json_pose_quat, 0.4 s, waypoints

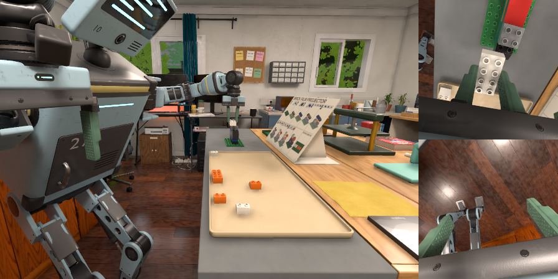R 404 -299 1002, -1 0 -100, 0 -100 0, 110. L 376 560 945, -2 0 -100, 91 42 -2, 30. Base. Camera 689 -438 1097, -39 89 -24, 91 41 1
{"right": {"position": [0.404, -0.299, 1.002], "rotation": [0.002, -1.000, 0.000, 0.003], "gripper": 0.110}, "left": {"position": [0.376, 0.560, 0.945], "rotation": [0.006, -0.537, -0.844, 0.005], "gripper": 0.030}, "base": [0.000, 0.000, 0.000]}

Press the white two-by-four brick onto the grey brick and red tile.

{"left": {"position": [0.350, 0.656, 0.944], "rotation": [0.006, -0.537, -0.844, 0.001], "gripper": 0.000}}
